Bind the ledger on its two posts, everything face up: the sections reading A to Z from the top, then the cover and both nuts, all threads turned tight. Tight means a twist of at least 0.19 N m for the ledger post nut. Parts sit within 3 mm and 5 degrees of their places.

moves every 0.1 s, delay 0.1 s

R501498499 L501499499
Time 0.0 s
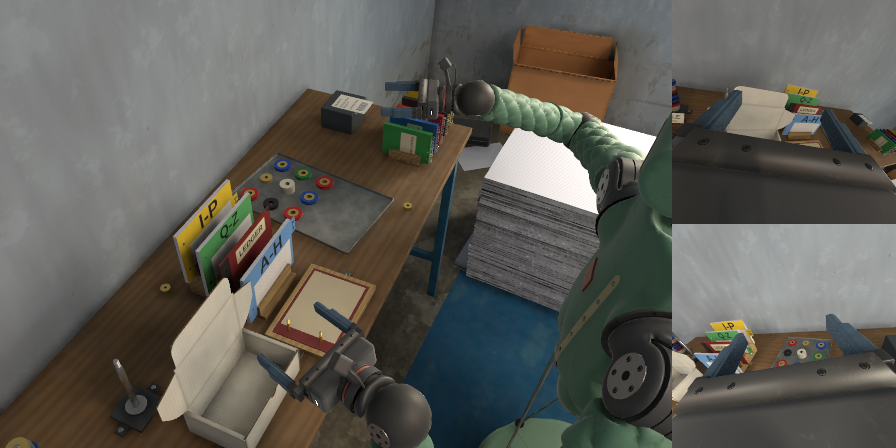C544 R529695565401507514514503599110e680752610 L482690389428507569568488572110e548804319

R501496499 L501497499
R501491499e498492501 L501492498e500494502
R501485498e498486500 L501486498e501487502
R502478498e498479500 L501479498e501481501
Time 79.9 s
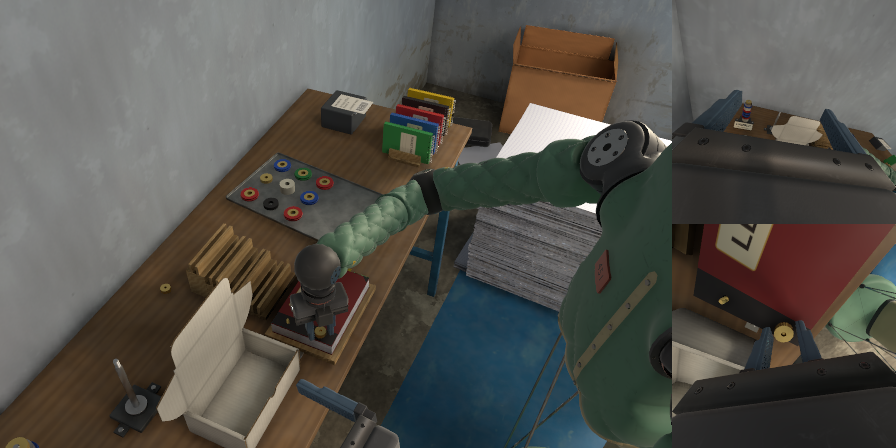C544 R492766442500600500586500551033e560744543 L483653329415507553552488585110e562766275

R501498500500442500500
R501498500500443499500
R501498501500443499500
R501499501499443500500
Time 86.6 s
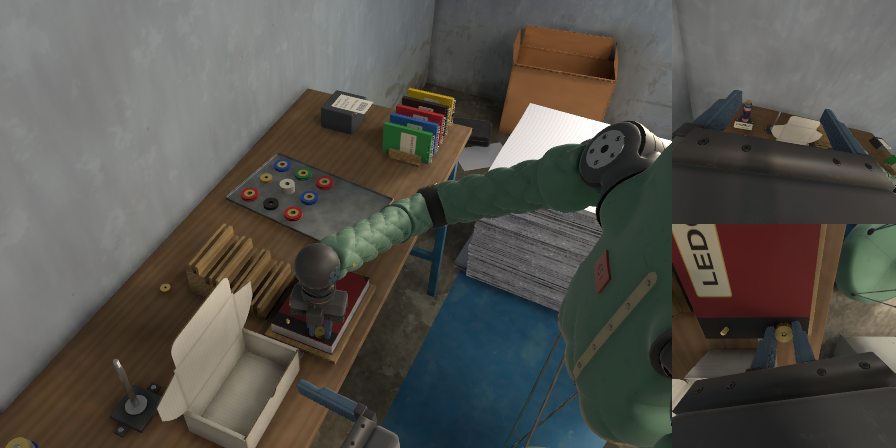C544 R491766442500600500598500480023e565756535 L483653329415507553552488585110e562766275

hold
hold
R501499500
R500499500500487500500
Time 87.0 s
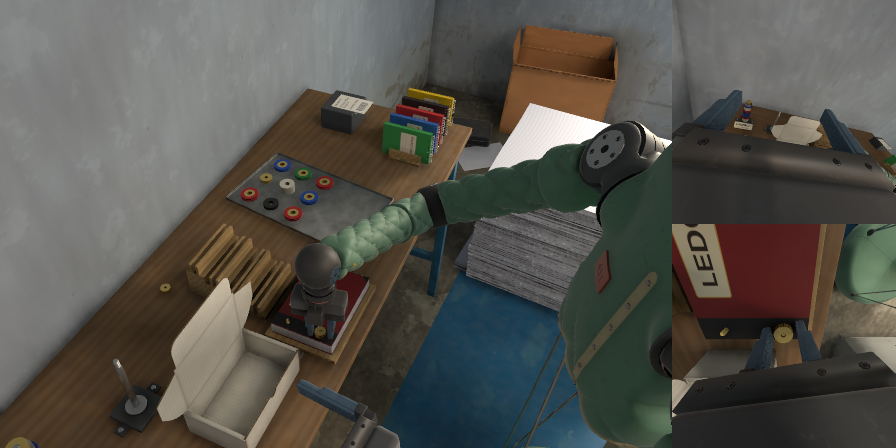C544 R492766443500600500598500480033e565756535 L483653329415507553552488585110e562766275

R500499500500466500500
R501499501500450500500
R501499501499444500500
R501498500499443499500
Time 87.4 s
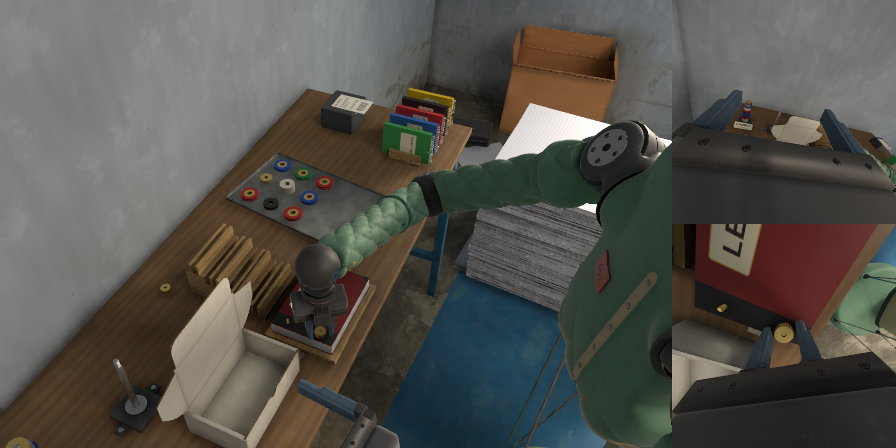C544 R492766442500600501595500532033e562749540 L483653329415507553552488585110e562766275

R501498501500444499500
R501498501500444500500
R501499500499444500500
R501498500499443500500
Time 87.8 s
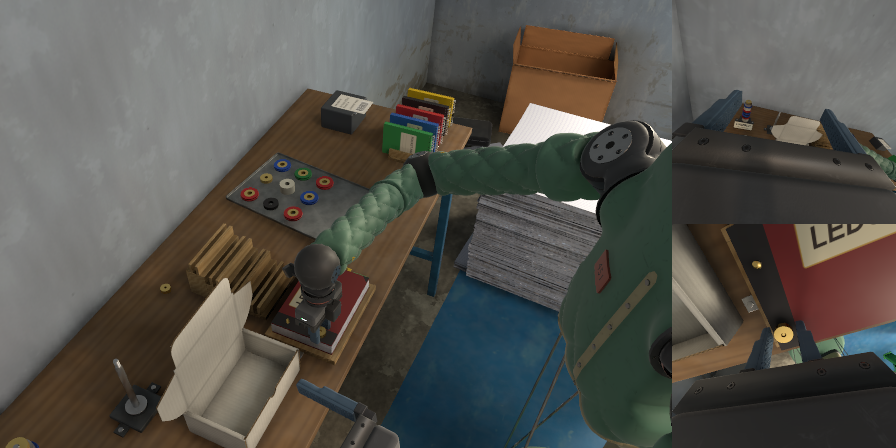C544 R491766442500600500541500591033e558738546 L483653329415507553552488585110e562766275

R501498501499444500500
R501498500499443500500
R501499500500444499500
R501499501500444499500
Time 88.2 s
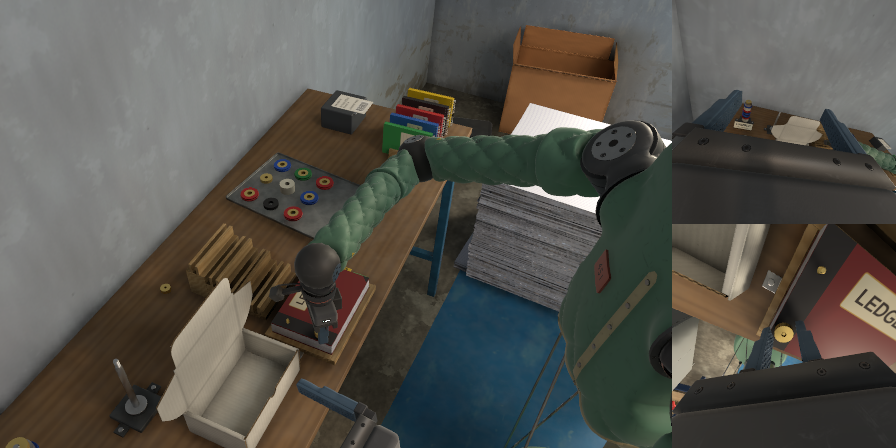C544 R492766442500600500453500588033e554727551 L483653329415507553552488585110e562766275

R501498500500443500500
R502498500499443500500
R501498500499443500500
R501499501500445500500
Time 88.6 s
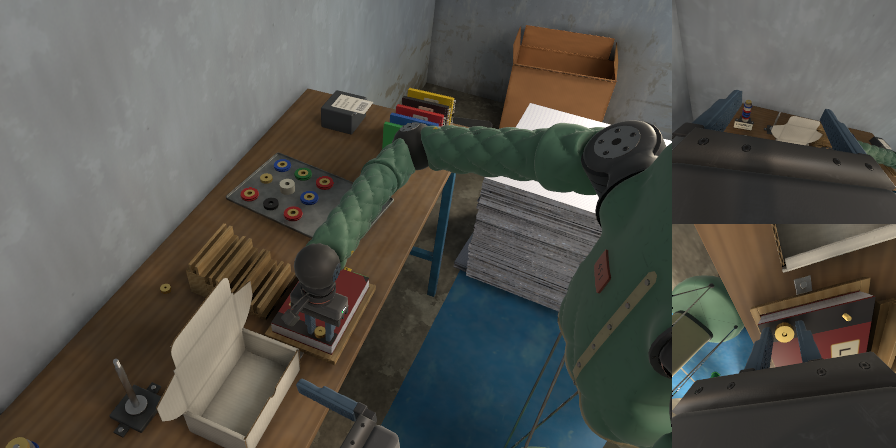C544 R492766442500600500406500534033e552721553 L483653329415507553552488585110e562766275

R501499501500444500500
R501498500500443499500
R501498500500443499500
R501499500499455500500
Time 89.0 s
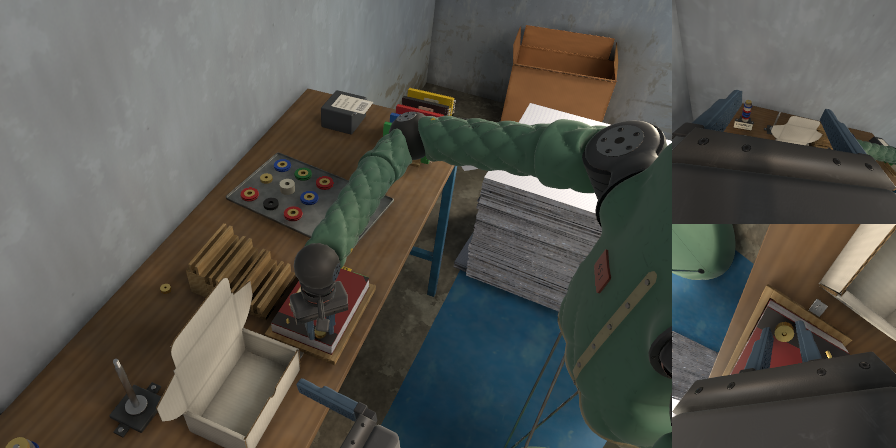C544 R492766442500600500411501455033e549715555 L483653329415507553552488585110e562766275

R501499500499478500500
hold
hold
R501498501500501500467
hold
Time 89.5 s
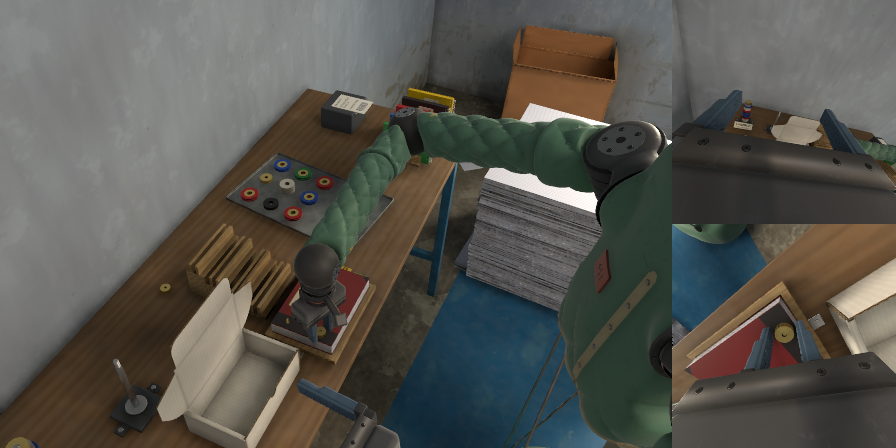C544 R492766442500600500428500431033e548712555 L483653329415507553552488585110e562766275

hold
hold
hold
hold
R501499501500512500500
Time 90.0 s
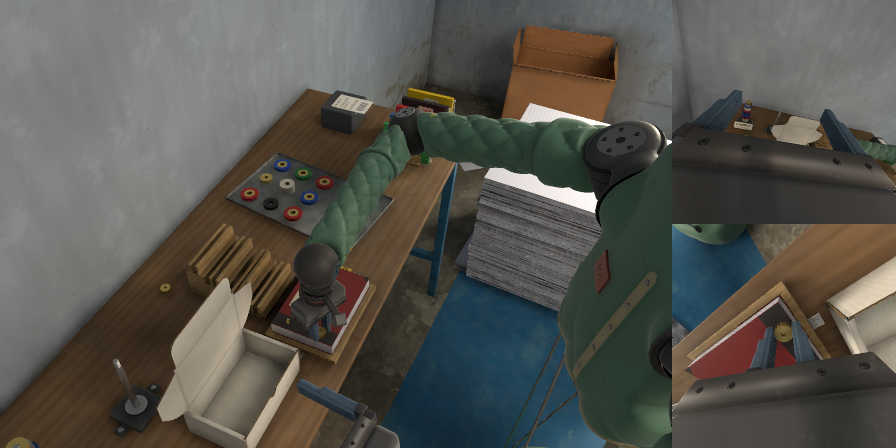C544 R492766442500600500428500431023e548712555 L483653329415507553552488585110e562766275

R501499500501534500500
R501499500501550500500
R501499500500555500500
R501499500500556500500
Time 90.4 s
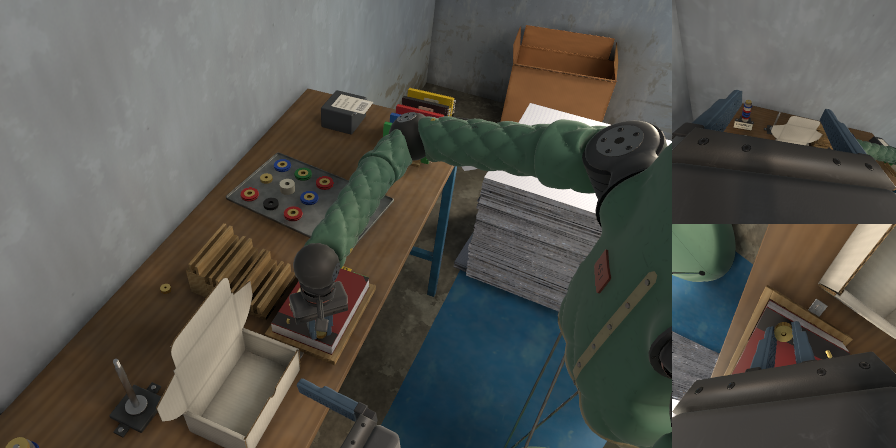C544 R492766442500600500401500485023e550717554 L483653329415507553552488585110e562766275

R501499500500557501500
R501499500500556501500
R501499500500557500500
R501499500500557500500
